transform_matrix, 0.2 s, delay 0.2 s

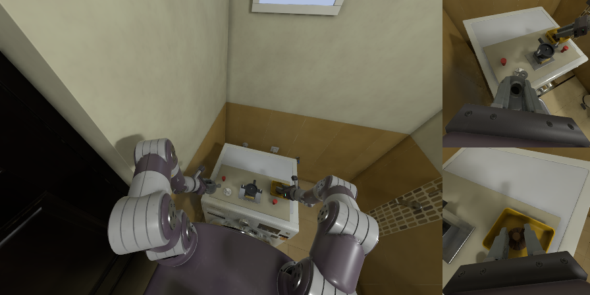R 544 -203 46, 53 42 -73, 62 -79 0, 34. L 357 202 193, 56 -40 -72, -57 -82 1, 27. Base. Camera -5 25 923, 64 21 -74, 31 -95 0
right matrix: 0.576 0.619 0.534 0.544 0.451 -0.786 0.424 -0.203 0.682 -0.003 -0.732 0.046; gripper: 0.034
left matrix: 0.593 -0.574 0.564 0.357 -0.411 -0.819 -0.400 0.202 0.692 0.005 -0.722 0.193; gripper: 0.027
base: 0.000 0.000 0.000

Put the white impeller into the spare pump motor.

right matrix: 0.574 0.628 0.525 0.542 0.463 -0.778 0.424 -0.199 0.675 0.000 -0.738 0.076
left matrix: 0.593 -0.574 0.565 0.356 -0.411 -0.819 -0.401 0.202 0.693 0.006 -0.721 0.193; gripper: 0.017
